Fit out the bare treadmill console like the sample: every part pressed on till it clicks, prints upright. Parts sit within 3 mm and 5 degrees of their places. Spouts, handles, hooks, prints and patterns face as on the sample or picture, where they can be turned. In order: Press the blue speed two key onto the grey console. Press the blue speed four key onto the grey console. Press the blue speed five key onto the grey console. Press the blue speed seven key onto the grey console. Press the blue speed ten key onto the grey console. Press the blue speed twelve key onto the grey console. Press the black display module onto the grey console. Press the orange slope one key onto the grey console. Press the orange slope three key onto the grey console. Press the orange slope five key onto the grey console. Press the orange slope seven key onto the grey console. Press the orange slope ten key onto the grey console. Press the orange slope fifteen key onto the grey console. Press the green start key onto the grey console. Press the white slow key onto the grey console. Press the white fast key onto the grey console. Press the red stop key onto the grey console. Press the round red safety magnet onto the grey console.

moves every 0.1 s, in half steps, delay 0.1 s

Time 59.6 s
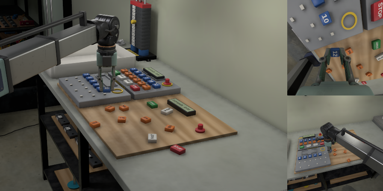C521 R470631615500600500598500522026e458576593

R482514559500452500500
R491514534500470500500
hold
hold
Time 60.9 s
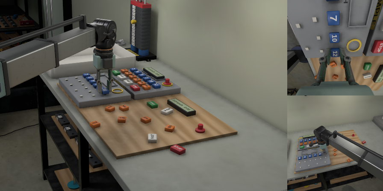C521 R467638623500600500590500543026e456582600

R500520500
R500516500
R500518500
hold
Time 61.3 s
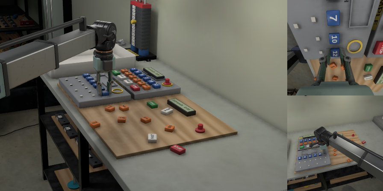C521 R467639623500600500590500543026e457583600

hold
hold
R500508500
R500500500
R500498500
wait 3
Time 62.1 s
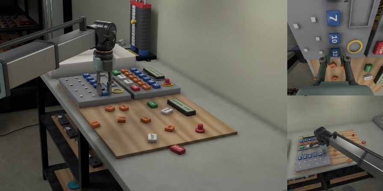C521 R467639623500600500590500543026e457583600

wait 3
R500500500
R500502500500500500510
R500502500500500500508
hold
hold
R500496500
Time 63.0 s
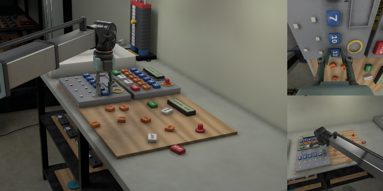C521 R467639623500600500590500543035e457583600

R500472500
R504448499
R521448495
R547466489500498500515
